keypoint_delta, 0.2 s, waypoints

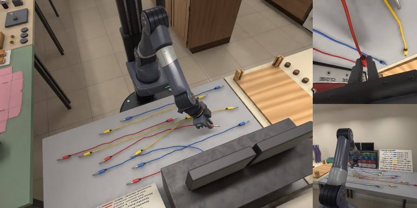R 205 820 448, 57 82 -8, 13 0 99, 13. Base. Camera 886, -5 82 58, 100 6 0

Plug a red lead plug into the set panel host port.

R480493491494501491496501465
